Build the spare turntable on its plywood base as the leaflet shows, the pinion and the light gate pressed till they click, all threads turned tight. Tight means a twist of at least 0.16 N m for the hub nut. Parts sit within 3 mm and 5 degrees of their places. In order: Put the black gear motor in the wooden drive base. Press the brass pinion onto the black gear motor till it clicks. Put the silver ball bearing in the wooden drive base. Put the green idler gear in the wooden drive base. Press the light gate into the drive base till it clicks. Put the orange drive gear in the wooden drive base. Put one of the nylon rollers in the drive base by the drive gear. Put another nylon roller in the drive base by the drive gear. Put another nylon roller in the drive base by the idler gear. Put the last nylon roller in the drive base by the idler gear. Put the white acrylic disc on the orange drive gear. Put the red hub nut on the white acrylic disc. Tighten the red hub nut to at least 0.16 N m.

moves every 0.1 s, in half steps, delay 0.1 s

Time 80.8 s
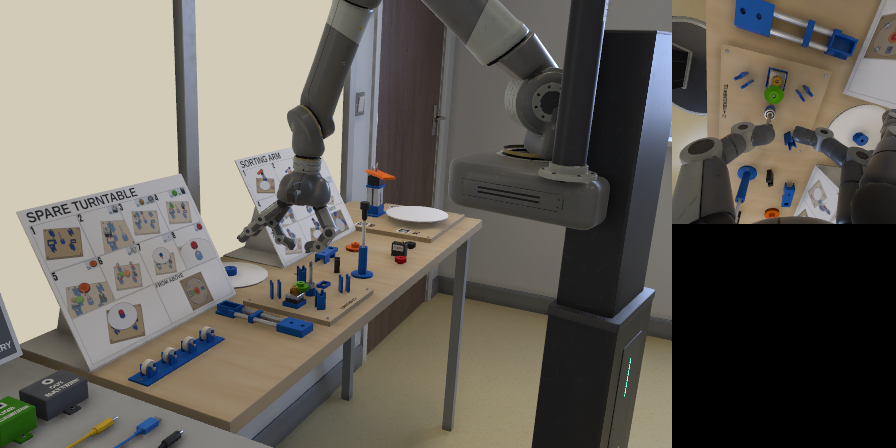C516 R484610594493600498404494527021t500477658i530624657m500521660r470624658e529456564

R508490617492462497500
R518500618494464497500
R528508613494464497500
R545522598494466497500
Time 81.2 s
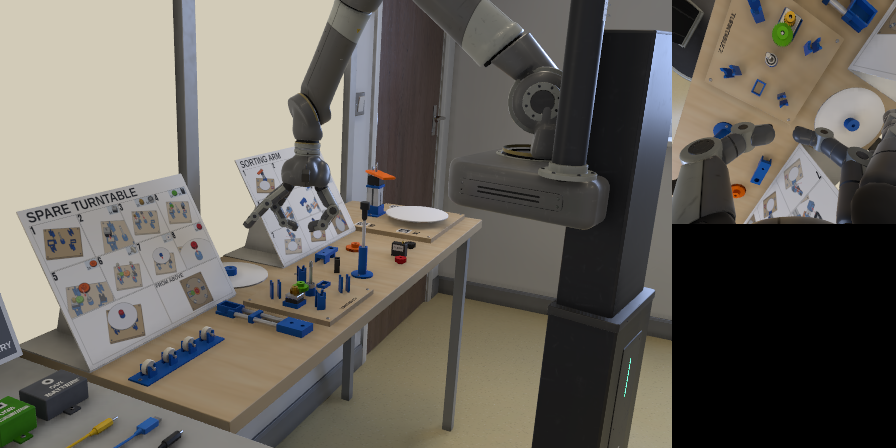C516 R486607623498600491400498495021t500477658i530624657m500521660r470624657e530461588

R563534580494470495500
R567542556496474498500
R561546534498478498500
R547546518500486498500
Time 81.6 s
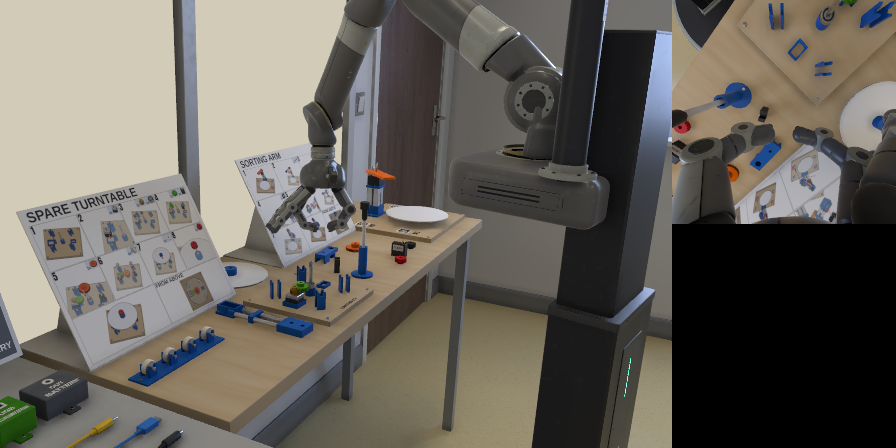C516 R498614637503599487403499474021t500477658i530624657m500521660r470625657e532466600

R527542510e494524520
R516532505
R506520503
hold
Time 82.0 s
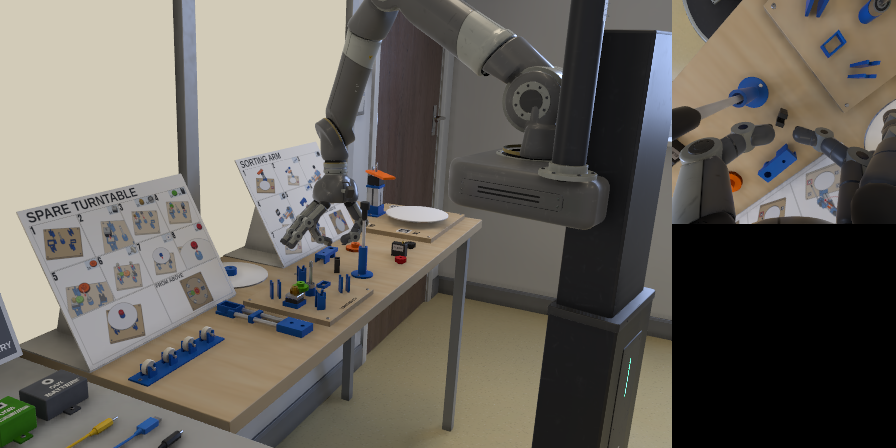C516 R505623641504599487405500468021t500477658i530624657m500521660r470625657e532472606

hold
hold
R500500500
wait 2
R500508500
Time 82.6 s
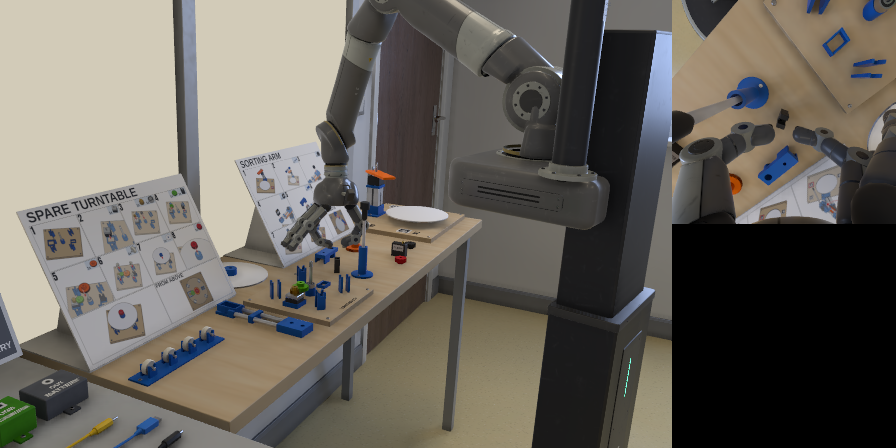C516 R505624641504599487405500468021t500477658i530624657m500521660r470625657e532472606

R500516500500498500500
R502522500
R502526500
R500524500
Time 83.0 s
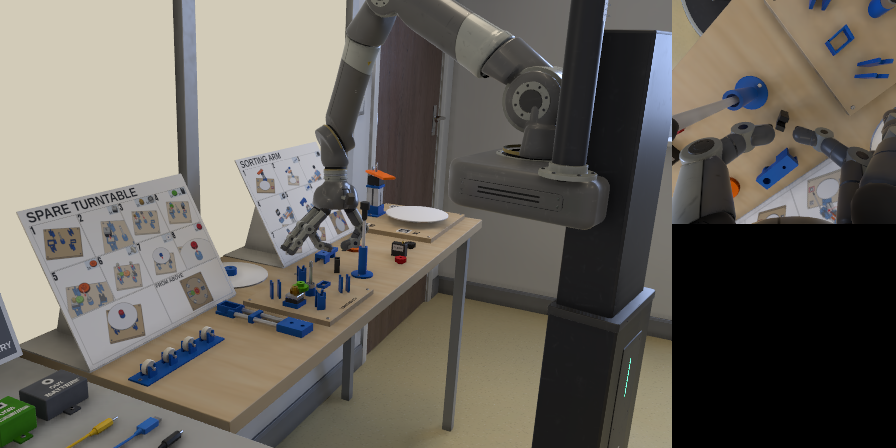C516 R505628641505599487405500467021t500477658i530624657m500521660r470625657e530475608

R500520502
R500514500
R500508500
R500504500
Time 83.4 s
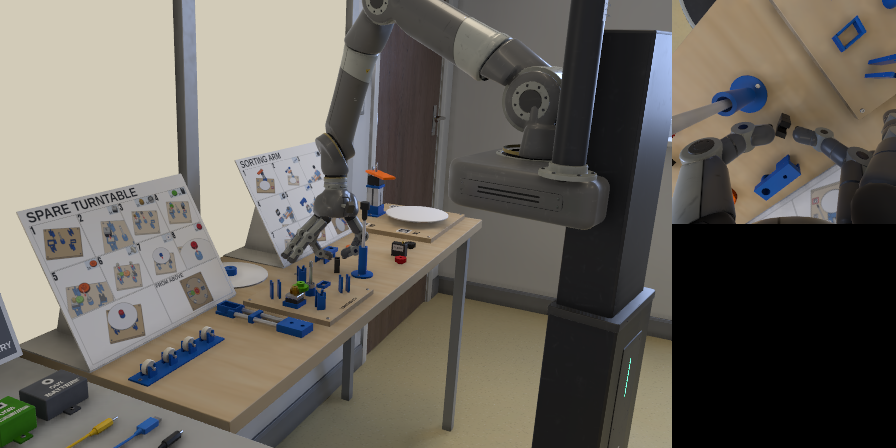C516 R505632641505599487405500467021t500477658i530624657m500521660r470624657e530478609

hold
hold
Rt500504500m500495500
Rt500505500
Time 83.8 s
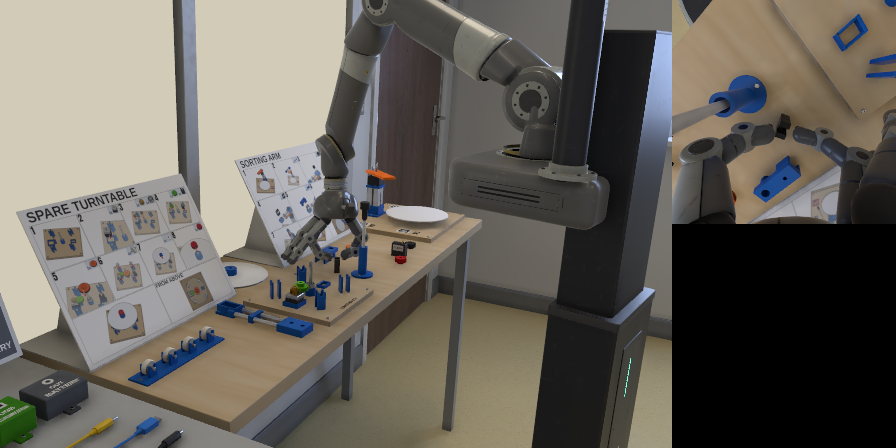C516 R505632641504599487405500467021t500477658i530624657m500521660r470625657e530478609

Rt500505500m500495500
Rt500504500m500494500
Rt500503500m500495500
Rt500504500m500494500
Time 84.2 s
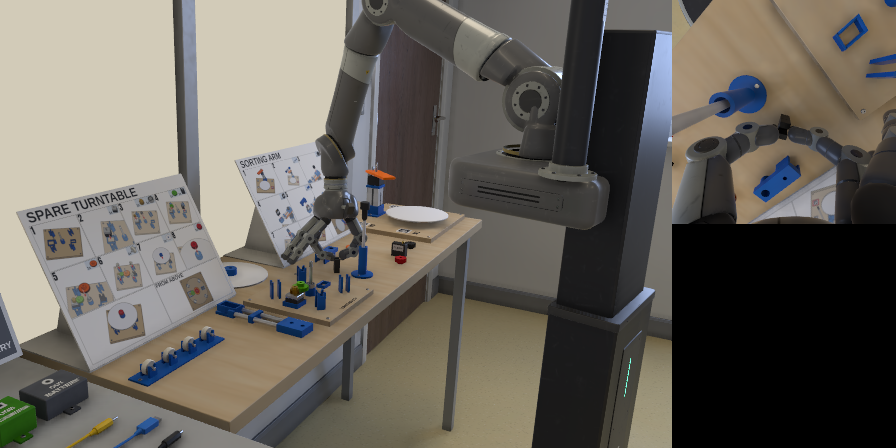C516 R505632641504599487405500467009t500482658i530624657m500514661r470625657e530478609

Rt500500499m500497498r500500501
Rt500503497i500496503m500493495r500496504
Rt500506495i500493506m500488492r500493506
Rt500506496i500492506m500490494r500493506
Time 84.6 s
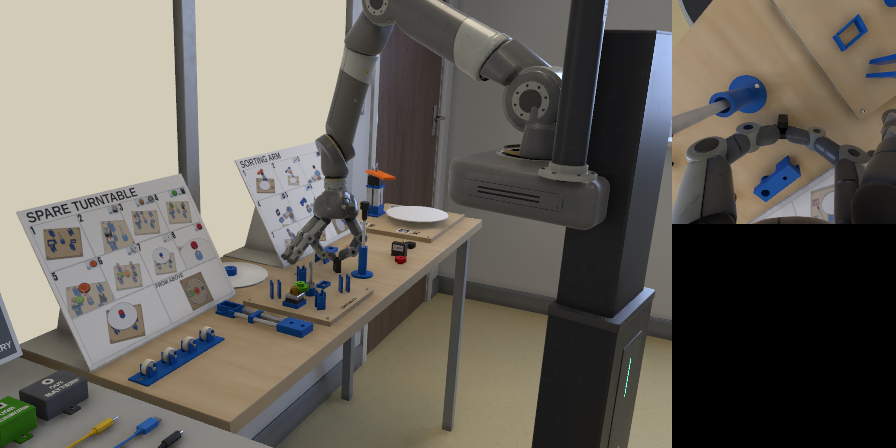C516 R505632641504599487405500467007t500482658i530621659m500512660r470621660e530478609

Rt500506497i500492506m500491496r500492506
Ri500492506r500492506
Ri500492505m500491495r500492506
Ri500492505m500490495r500492505
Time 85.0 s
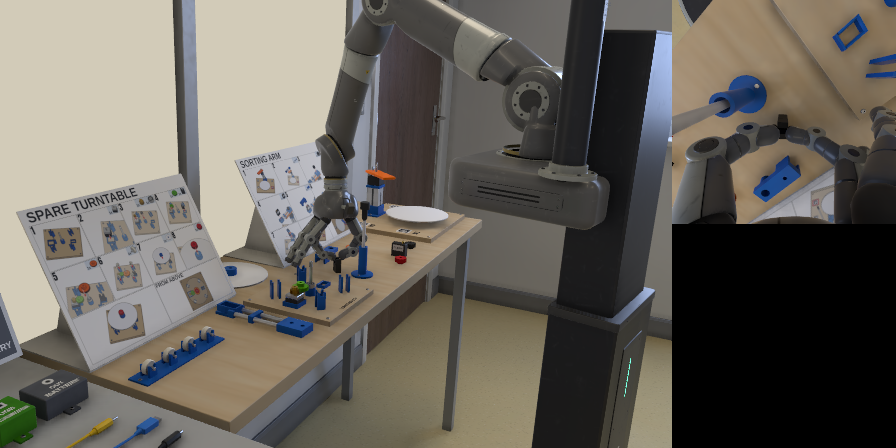C516 R505632641504599487405500467007t500482658i530611667m500512660r470612667e530478609

Rt500507497i500492505r500492505
Ri500493504m500490494r500492505
R500496500t500507496i500493504m500489494r500492505
R500490500i500493504r500494503
